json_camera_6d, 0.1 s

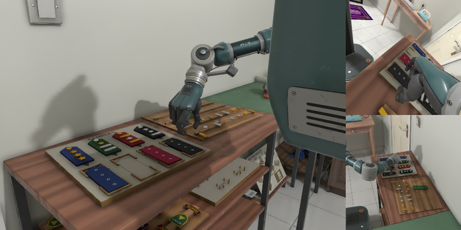R 47 50 738, 2 96 29, -55 26 -80, 32, tips 16 15 108, 16 79 109, 6 43 74, -10 40 66, -21 39 59. Base. Camera 1175, -1 -95 -30
{"arm": {"position": [0.047, 0.050, 0.738], "rotation": [0.838, 0.142, -0.528, -0.546, 0.258, -0.797], "gripper": 0.032, "thumb": [0.016, 0.015, 0.108], "index": [0.016, 0.079, 0.109], "middle": [0.006, 0.043, 0.074], "ring": [-0.010, 0.040, 0.066], "little": [-0.021, 0.039, 0.059]}, "base": [0.000, 0.000, 0.000]}

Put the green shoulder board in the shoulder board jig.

{"arm": {"position": [0.058, 0.048, 0.748], "rotation": [0.919, 0.090, -0.383, -0.392, 0.288, -0.874], "gripper": 0.032, "thumb": [0.016, 0.015, 0.108], "index": [0.015, 0.079, 0.108], "middle": [0.006, 0.044, 0.073], "ring": [-0.010, 0.040, 0.066], "little": [-0.021, 0.039, 0.059]}, "base": [0.000, 0.000, 0.000]}
